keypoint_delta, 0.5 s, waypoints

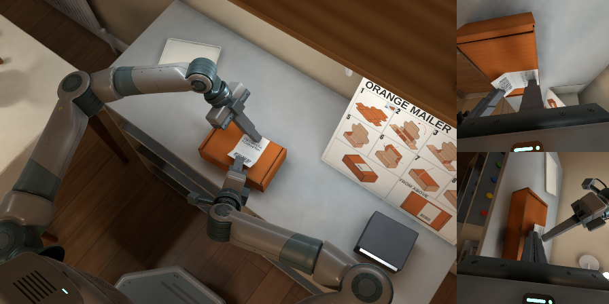R -78 1171 463, 11 58 81, 33 -79 52, 0. L -29 1178 540, 49 81 -31, 54 -1 84, 0. Base. Camera 1263, -8 92 39, 100 9 0

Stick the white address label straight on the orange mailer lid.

R498490490493512491503489507 L501507500498502500498501500 B500500500
